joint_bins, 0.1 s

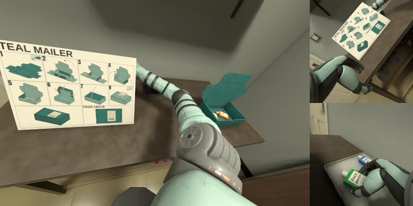R joints 44 67 -18 83 84 -60 59, 657 -398 19, 18 44 -88, 94 -35 1, 41, tips 13 11 104, 18 65 105, 4 66 105. L joints 48 88 -26 138 95 -56 32, 441 180 97, 11 -12 -99, -64 76 -16, 44, tips 13 -11 105, 18 -68 105, 3 -68 106. Torso joints 137. Base. Head -54 35. Camera 185 -71 447, 30 -66 -69, -78 -58 22

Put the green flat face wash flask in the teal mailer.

128 128 128 128 128 128 128 84 128 128 128 128 128 128 128 128 128 128 128 128 128 128 128 128 140 128 128 128 128 128 128 128 128 128 128 128 128 128 128 128
